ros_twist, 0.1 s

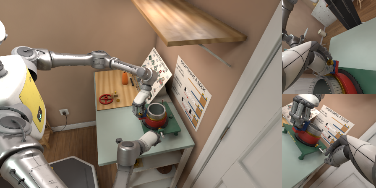R 607 -229 137, 39 16 -91, 84 34 42, 7, tips 17 39 135, 26 62 136, 7 62 135, -10 43 72. L 621 -25 147, 11 -22 -97, 88 47 0, 20, tips 16 -35 133, 26 -71 135, 6 -71 135, -11 -44 64. Base. Camera 345 -651 898, 30 69 -66, 93 -37 4

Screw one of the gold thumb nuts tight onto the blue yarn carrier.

right_twist: {linear: {x: -0.004, y: 0.004, z: 0.004}, angular: {x: 0.00, y: 0.00, z: 0.00}}
right_gripper: {position: 0.006}
right_thumb: {thumb_x: 0.000, thumb_y: 0.000, thumb_z: 0.000}
right_index: {index_x: 0.000, index_y: 0.000, index_z: 0.000}
right_middle: {middle_x: 0.000, middle_y: 0.000, middle_z: 0.000}
right_ring: {ring_x: 0.000, ring_y: 0.000, ring_z: 0.000}
left_twist: {linear: {x: -0.001, y: 0.007, z: -0.003}, angular: {x: 0.02, y: -0.04, z: 2.03}}
left_gripper: {position: 0.020}
left_thumb: {thumb_x: -0.003, thumb_y: 0.008, thumb_z: 0.010}
left_index: {index_x: -0.001, index_y: -0.016, index_z: 0.001}
left_middle: {middle_x: 0.000, middle_y: 0.000, middle_z: 0.000}
left_ring: {ring_x: 0.000, ring_y: 0.000, ring_z: 0.000}
cmd_vel: {linear: {x: 0.000, y: 0.000}, angular: {z: 0.00}}
